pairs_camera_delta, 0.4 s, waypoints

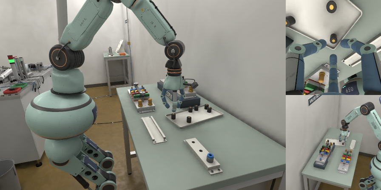R 138 52 765, 4 93 36, -90 19 -40, 35, tips 0 -25 147, 22 12 146, -22 12 147. Base. Camera 390, -4 -93 -35

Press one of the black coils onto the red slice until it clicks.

position x=+2 y=+12 z=+3 rotation rx=-0.4 ry=+3.2 rz=+0.8 grip=-1 thumb thumb_x=+0 thumb_y=+1 thumb_z=+0 index index_x=+0 index_y=+0 index_z=+0 middle middle_x=+0 middle_y=-2 middle_z=+0 | base forward=+0 left=+0 turn_left=+0.0
